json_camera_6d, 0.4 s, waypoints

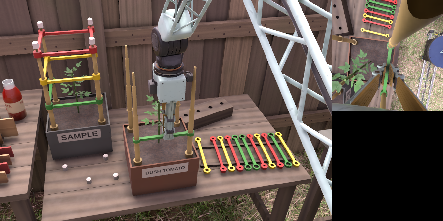R 5 73 1158, -1 81 58, 21 57 -79, 10. Base. Camera 1000, 1 -81 -58
{"arm": {"position": [0.005, 0.073, 1.158], "rotation": [0.978, -0.113, 0.176, 0.209, 0.573, -0.792], "gripper": 0.010}, "base": [0.000, 0.000, 0.000]}

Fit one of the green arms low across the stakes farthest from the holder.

{"arm": {"position": [0.006, 0.074, 1.158], "rotation": [0.978, -0.112, 0.177, 0.209, 0.574, -0.792], "gripper": 0.022}, "base": [0.000, 0.000, 0.000]}
